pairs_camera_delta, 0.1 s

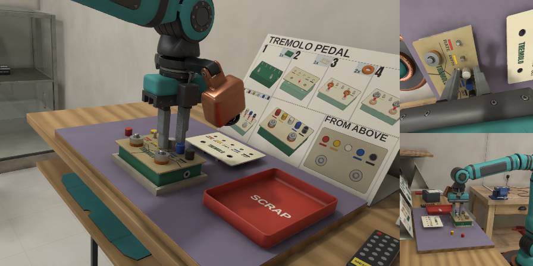R -52 12 645, -11 94 34, 77 -14 62, 28. Camera 312, 11 -93 -34

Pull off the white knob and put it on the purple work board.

position x=+0 y=+0 z=+0 rotation rx=+0.4 ry=-0.3 rz=-0.4 grip=-28
